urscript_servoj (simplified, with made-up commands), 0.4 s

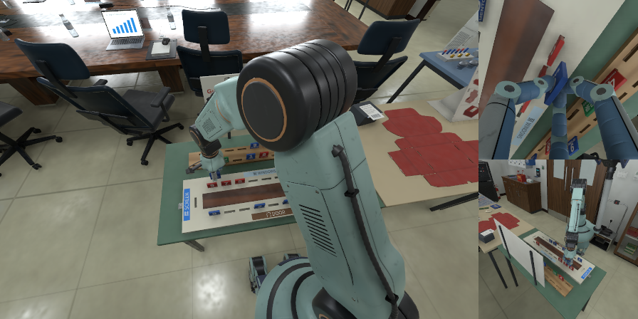R joints -34 33 103 -6 37 34, 396 281 87, -1 1 -100, 100 8 -1, 3, tips 0 -13 146, 5 5 144, -6 5 144. Torso joints 278. Base. Camera 43 205 719, 55 -4 -83, -7 -100 0
servoj([-0.5882, 0.5799, 1.8019, -0.1063, 0.6524, 0.5866])
rq_move(250)
set_thumb([0.000, -0.013, 0.146])
set_index([0.005, 0.005, 0.144])
set_middle([-0.006, 0.005, 0.144])
set_torso([0.278])
set_base([0.000, 0.000, 0.0000])

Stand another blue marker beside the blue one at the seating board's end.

servoj([-0.6385, 0.4278, 2.1574, -0.1520, 0.4644, 0.6891])
rq_move(228)
set_thumb([0.000, 0.010, 0.132])
set_index([-0.016, -0.010, 0.125])
set_middle([0.016, -0.009, 0.125])
